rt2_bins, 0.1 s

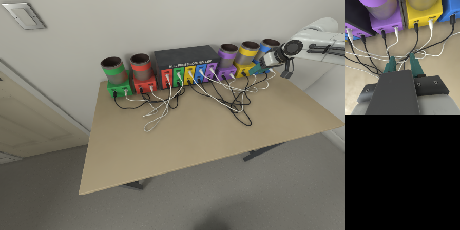R 914 -366 148, 48 -1 -88, -2 -100 0, 40. Base. Head -14 54. Camera 513 177 495, 56 -14 -81, -25 -97 0

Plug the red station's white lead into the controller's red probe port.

0 126 119 125 128 128 128 148 128 128 128 128 128
